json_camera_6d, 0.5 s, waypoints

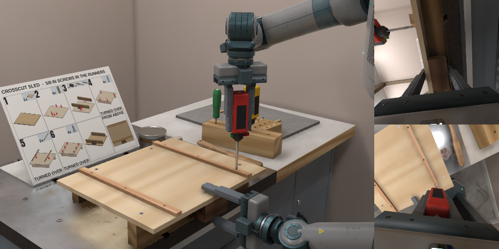R 135 4 1285, 0 95 31, 97 -8 24, 42. L 51 195 1231, -73 -22 64, -1 95 32, 70. Base. Camera 624, 1 -95 -32
{"right": {"position": [0.135, 0.004, 1.285], "rotation": [-0.249, -0.303, 0.920, 0.968, -0.078, 0.237], "gripper": 0.042}, "left": {"position": [0.051, 0.195, 1.231], "rotation": [0.678, -0.230, 0.698, -0.010, 0.947, 0.321], "gripper": 0.070}, "base": [0.000, 0.000, 0.000]}

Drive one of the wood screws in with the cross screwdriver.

{"right": {"position": [0.135, 0.010, 1.287], "rotation": [-0.247, -0.302, 0.921, 0.969, -0.069, 0.237], "gripper": 0.032}, "left": {"position": [0.051, 0.195, 1.231], "rotation": [0.678, -0.231, 0.698, -0.009, 0.947, 0.322], "gripper": 0.070}, "base": [0.000, 0.000, 0.000]}
